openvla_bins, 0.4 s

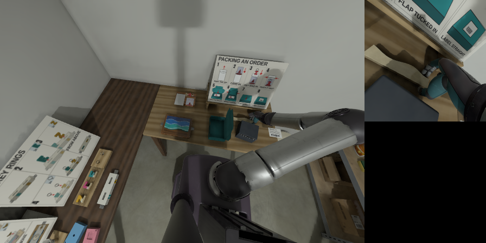R 529 0 924, -2 53 85, 29 -81 51, 39, tips 15 20 124, 24 74 125, 7 74 125, -10 40 66, -22 39 59. Base. Camera 1632, 0 -48 -88

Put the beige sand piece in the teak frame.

128 128 128 128 128 128 80 128 132 128 128 124 128 128 124 128 128 128 128 128 128 128 128 128 128
